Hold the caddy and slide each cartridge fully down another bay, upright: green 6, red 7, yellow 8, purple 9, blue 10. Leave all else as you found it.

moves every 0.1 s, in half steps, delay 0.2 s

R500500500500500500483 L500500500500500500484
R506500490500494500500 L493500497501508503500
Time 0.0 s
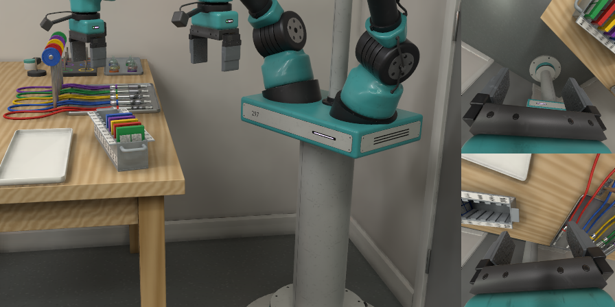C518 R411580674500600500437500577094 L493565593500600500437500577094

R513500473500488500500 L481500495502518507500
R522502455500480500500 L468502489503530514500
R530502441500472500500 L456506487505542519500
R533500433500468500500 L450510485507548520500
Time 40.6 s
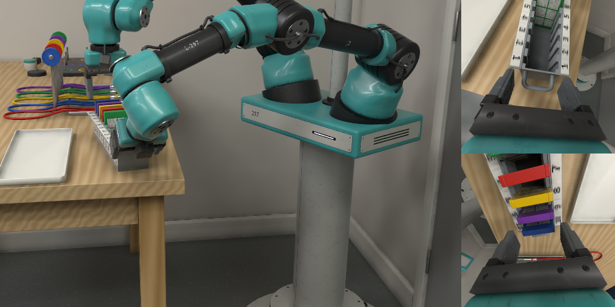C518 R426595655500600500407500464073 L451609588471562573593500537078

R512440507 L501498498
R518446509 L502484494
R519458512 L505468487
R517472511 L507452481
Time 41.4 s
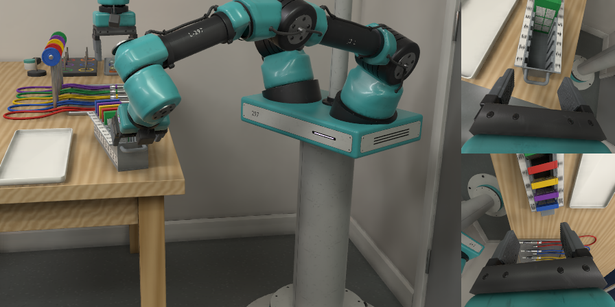C518 R432574658500600500407500464073 L453599584471562573593500537078

L504476491
L501490496
hold
L500500500
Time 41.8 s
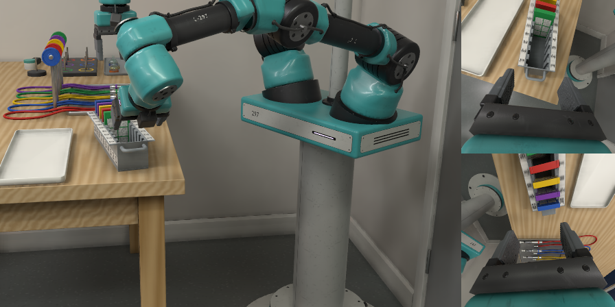C518 R432574658500600500407500464073 L454591581471562573593500537078

hold
hold
hold
hold
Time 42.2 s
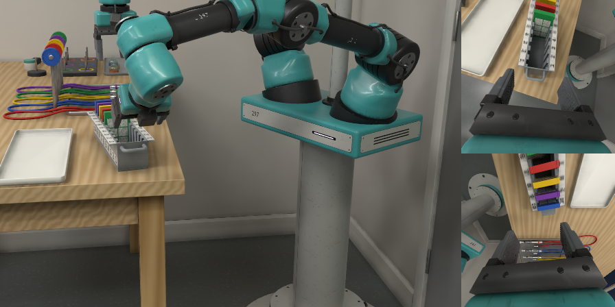C518 R432574658500600500407500464073 L454590581471562573593500537078

hold
hold
hold
hold
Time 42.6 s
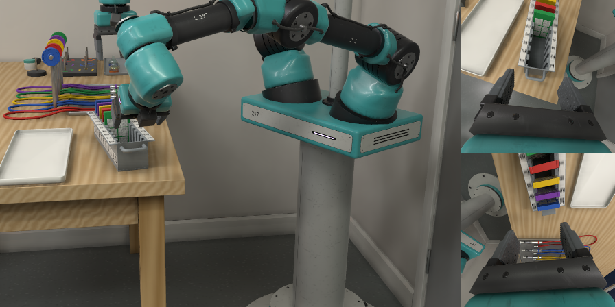C518 R432574658500600500407500464073 L454590581471562573593500537078

done
